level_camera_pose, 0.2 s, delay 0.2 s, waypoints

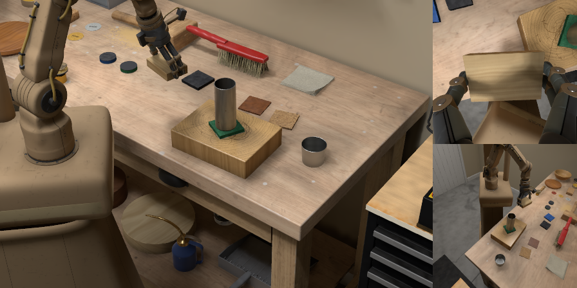R -146 924 1492, 21 97 15, 60 -1 -80, 85, tips 0 -50 123, 10 49 124, -10 49 123. Camera 1986, -2 62 78, 100 3 0
R463731623521597515560499420085t500500500i500500500m500500500

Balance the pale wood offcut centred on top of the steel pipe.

R481720609524596512545500411071t500511501i500491501m500491501
